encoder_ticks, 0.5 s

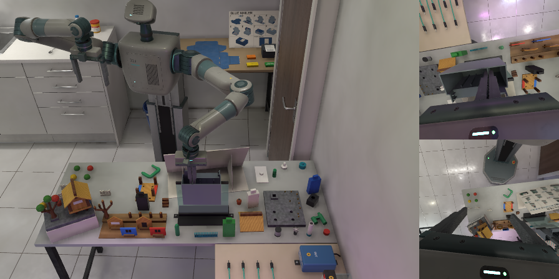R joints 129 34 -88 114 -50 97 -96, 425 -121 584, 0 0 -100, 0 100 0, 128. L joints 98 53 -103 86 -85 84 46, 658 417 281, 0 0 -100, 25 -97 0, 2. Torso joints 807. Base. Camera 1778 825 1491, -74 -22 -63, -26 96 -2
3517,2431,1050,3349,1476,3155,957,128,3167,2655,873,3026,1083,2999,2571,2,807,0,0,2048

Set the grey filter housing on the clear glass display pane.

3517,2431,1050,3349,1477,3155,957,128,3142,2657,867,3031,1068,2972,2576,0,808,0,0,2048
